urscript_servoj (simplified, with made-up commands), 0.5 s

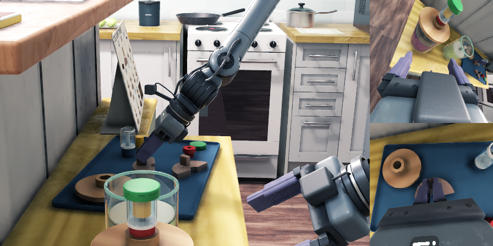R joints 18 52 -74 86 10 -28 -107, 452 -322 63, 64 4 -77, 6 -100 0, 14. L joints -60 40 -11 121 15 -4 52, 234 281 183, 79 -22 -57, 5 -91 41, 94. Torso joints 652. Base. Camera 320 908 516, 3 -96 -29, -100 -3 1
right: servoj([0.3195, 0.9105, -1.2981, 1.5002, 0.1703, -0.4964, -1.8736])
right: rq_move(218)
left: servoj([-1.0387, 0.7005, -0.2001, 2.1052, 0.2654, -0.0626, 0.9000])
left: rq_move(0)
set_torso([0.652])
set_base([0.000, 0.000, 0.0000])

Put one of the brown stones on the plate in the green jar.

right: servoj([0.3261, 0.8138, -1.2801, 1.7722, 0.3299, -1.0134, -1.8733])
right: rq_move(231)
left: servoj([-1.0378, 0.7004, -0.2002, 2.1050, 0.2651, -0.0630, 0.9000])
